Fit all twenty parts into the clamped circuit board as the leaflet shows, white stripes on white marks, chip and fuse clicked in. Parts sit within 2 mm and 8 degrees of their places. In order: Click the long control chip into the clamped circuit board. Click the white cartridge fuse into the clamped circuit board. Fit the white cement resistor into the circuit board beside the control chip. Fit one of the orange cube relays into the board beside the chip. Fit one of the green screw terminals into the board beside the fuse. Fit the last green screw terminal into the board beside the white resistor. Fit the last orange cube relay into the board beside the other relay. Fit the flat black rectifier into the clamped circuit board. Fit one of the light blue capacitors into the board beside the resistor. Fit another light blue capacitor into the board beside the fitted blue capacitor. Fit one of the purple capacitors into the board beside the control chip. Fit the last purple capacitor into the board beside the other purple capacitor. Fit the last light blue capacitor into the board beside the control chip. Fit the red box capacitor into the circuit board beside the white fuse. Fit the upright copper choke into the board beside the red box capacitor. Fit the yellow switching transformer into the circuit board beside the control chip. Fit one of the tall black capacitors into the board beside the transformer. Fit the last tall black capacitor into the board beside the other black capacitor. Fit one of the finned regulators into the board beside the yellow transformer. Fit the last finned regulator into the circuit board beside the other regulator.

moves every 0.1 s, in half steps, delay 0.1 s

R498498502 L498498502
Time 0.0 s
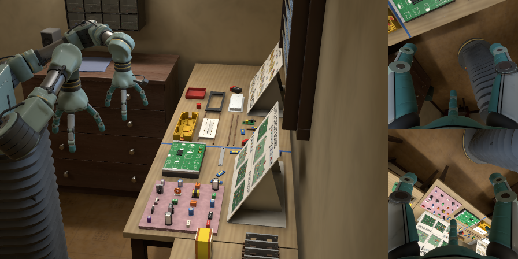C527 R411668569500600500494500600142t500418647i571541647m429541647e389636509 L436685657500600500506500400142t500582647i571459647m429459647e395631715

B503498499
B509494495
R500498500 B518488491
B528481486
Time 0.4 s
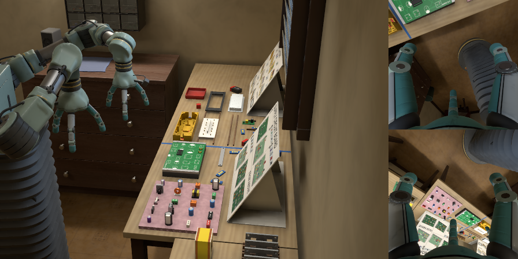C527 R413667567500600500495500600142t500418647i571541647m429541647e391636506 L439685655500600500505500400142t500582647i571459647m429459647e400631711

B537475482
L504500492 B543471478
R500500494 B548467476
B551465475
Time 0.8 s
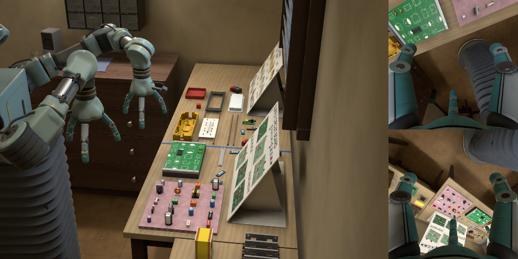C527 R429668549499600500501500600142t500418647i571541647m429541647e402636490 L460686635499600500499500400142t500582647i571459647m429459647e423631695

B552464474
B551464474
B549466475
B545469477
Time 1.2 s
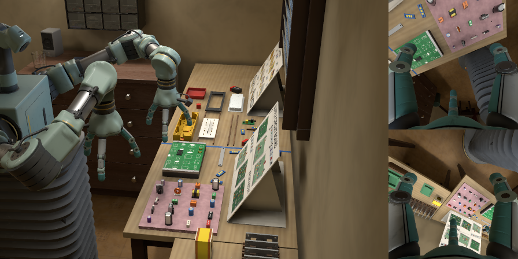C527 R443668529500600500508500600142t500418647i571541647m429541647e411636475 L479686613500600500492500400142t500582647i571459647m429459647e443631678

B540473480
B533478484
B524484488
B514490492
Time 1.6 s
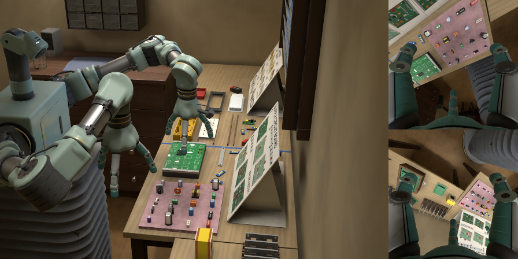C527 R455668511500600500514500599142t500418647i571541647m429541647e420636456 L496686593499600501487501401142t500582647i571459647m429459647e466631658

hold
hold
hold
hold
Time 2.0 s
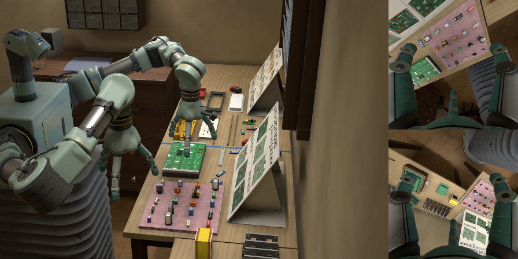C527 R454667510500600500514500599142t500418647i571541647m429541647e421636455 L496685592500600500486500401142t500582647i571459647m429459647e468631656

hold
hold
hold
hold
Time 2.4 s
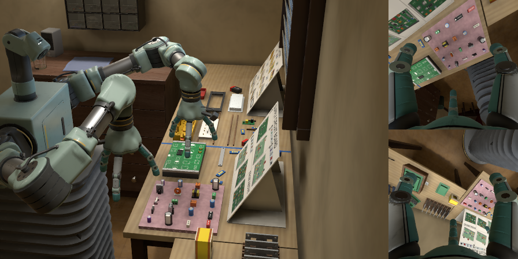C527 R455668509500600500514500599142t500418647i571541647m429541647e421636455 L497686591500600500486500401142t500582647i571459647m429459647e468631655

hold
hold
hold
hold
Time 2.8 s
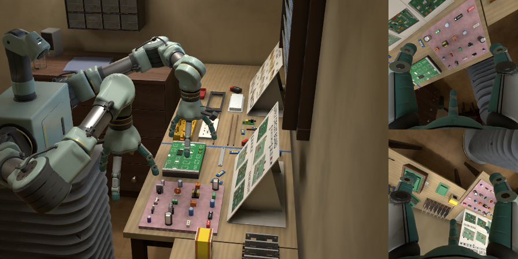C527 R455668510500600500514500599142t500418647i571541647m429541647e421636455 L497685591500600500486500401142t500582647i571459647m429459647e468631656

hold
hold
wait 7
R496498494 L498496500t500494500i495503500m505503500
R495498482 L498494500500502500500t500488500i489506500m511506500
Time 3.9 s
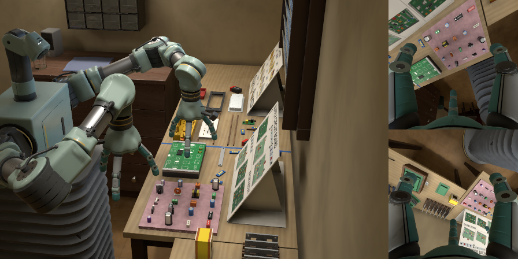C527 R455668510500600500514500599142t500418647i571541647m429541647e421636455 L497685591500600500486500401142t500581647i570460647m430460647e468631655

R492498454 L502494496500504500500t500489500i490506500m510506500
R488498427 L504494494500506500500t500491500i491505500m509505500
R485498405 L505496490500508500500t500494500i490506500m510506500
R482496399 L505496488500510500500t500495500i490506500m510506500
